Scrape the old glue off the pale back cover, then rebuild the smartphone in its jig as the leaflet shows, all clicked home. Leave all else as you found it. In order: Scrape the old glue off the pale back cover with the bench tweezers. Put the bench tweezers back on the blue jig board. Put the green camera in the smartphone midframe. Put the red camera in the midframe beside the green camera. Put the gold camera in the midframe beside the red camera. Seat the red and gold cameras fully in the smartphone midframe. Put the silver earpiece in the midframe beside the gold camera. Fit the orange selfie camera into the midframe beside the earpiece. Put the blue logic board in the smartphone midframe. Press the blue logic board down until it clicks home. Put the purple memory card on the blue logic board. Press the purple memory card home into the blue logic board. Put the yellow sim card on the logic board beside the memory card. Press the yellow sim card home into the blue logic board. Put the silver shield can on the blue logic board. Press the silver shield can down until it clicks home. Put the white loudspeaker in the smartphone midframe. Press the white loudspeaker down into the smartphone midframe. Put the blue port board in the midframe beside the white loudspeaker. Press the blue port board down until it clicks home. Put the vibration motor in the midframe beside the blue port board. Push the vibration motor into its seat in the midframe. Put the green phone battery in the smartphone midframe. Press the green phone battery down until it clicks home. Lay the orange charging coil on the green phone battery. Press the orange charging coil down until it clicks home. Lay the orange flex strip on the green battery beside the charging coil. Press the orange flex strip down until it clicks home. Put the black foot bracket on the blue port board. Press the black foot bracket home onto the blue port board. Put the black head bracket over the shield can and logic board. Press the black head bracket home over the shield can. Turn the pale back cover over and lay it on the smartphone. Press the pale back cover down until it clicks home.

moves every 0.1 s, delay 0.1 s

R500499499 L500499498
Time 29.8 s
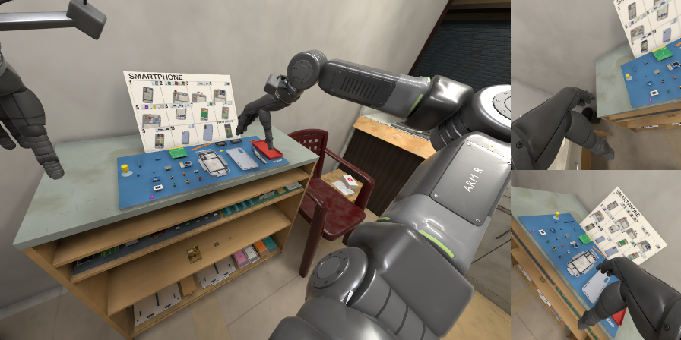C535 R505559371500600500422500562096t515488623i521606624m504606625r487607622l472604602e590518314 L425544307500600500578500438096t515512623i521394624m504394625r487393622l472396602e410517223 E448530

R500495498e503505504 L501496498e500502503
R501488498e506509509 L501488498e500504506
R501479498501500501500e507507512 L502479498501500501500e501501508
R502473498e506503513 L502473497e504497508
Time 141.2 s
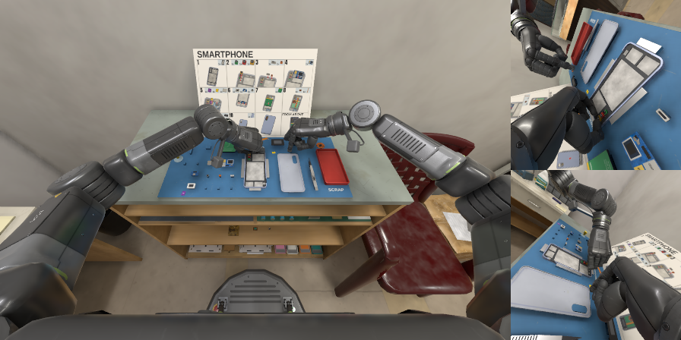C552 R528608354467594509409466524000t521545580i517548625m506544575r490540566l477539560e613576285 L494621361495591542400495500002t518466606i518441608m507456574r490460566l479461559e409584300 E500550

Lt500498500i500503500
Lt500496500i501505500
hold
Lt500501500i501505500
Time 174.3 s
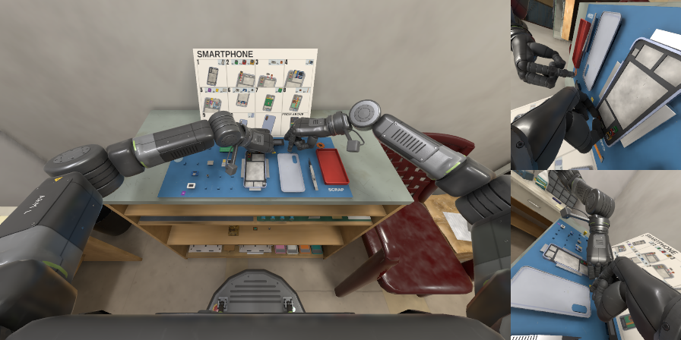C552 R528608354467594509409466524000t521545580i517548625m506544575r490540566l477539560e613576285 L503621363496584554400495500000t517464606i519446608m506457568r490459561l479460555e412576305 E500550

Lt500501500
Lt500499500
Lt500499500
L499498499
L499495499i500499501
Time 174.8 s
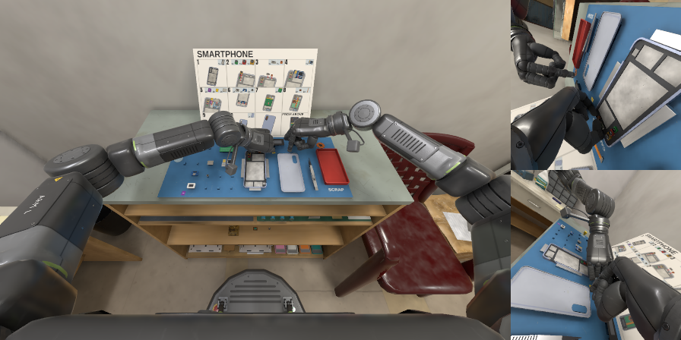C552 R528608354467594509409466524000t521545580i517548625m506544575r490540566l477539560e613576285 L503621363496584554400495500001t517465606i518442607m506457568r490459561l479460555e412576305 E500550

L499491499
L500489500501499500500i500499500m500500502r500500502l500500501
L500490499m500501503l500500502
L500494499m500501503r500501503
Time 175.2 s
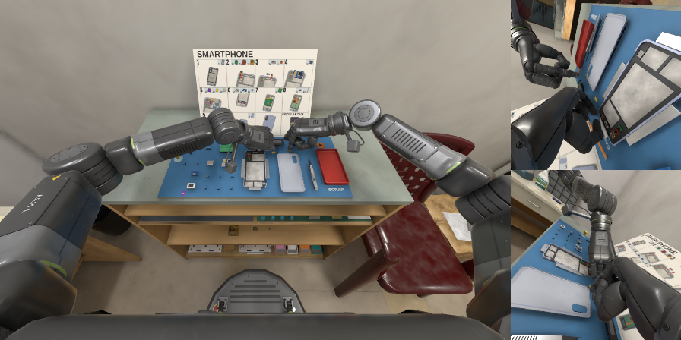C552 R528608353467594509409466524000t521545580i517548625m506544575r490540566l477539560e613576285 L503618363495584555400495500001t517465606i518441608m506457569r490459562l478460556e411575305 E500550

Lm500500502r500500502l500500502
Lm500500502r500500502
Lr500500502
Lm500500502l500501501
Lm500499502
hold
Ll501501501
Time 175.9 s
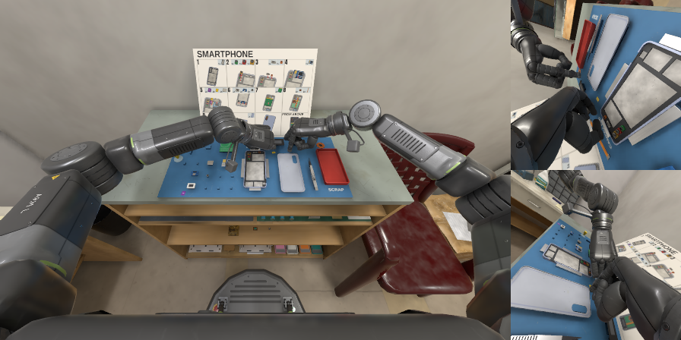C552 R528608353467594509409466524000t521545580i517548625m506544575r490540566l477539560e613576285 L503617363495584555400495499001t517465606i518441608m506457574r490460566l478461559e411574305 E500550

hold
L498495498499498499500t500507502i499494500
L495490497498494498500t500511501i499489500
L491488496497487495500t499513501i498487500
L486492494495479493500t500510501
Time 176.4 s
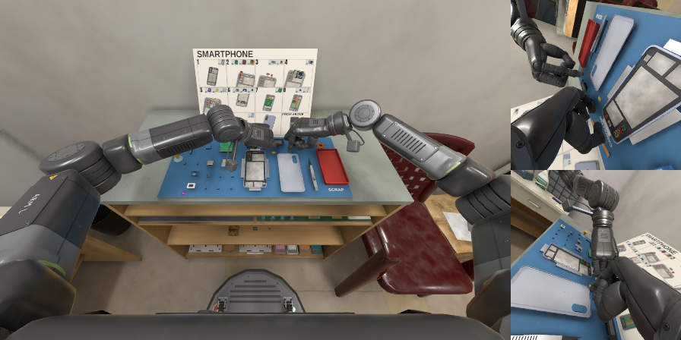C552 R528608353467594509409466524000t521545580i517548625m506544575r490540566l477539560e613576285 L502615363494585553400496495012t517472607i517433608m506457574r490460566l479461560e411574305 E500550

L483496492494474491500t499505500
L482498491494472491500t500502499
L482499491494471491500
L483499492493471491500
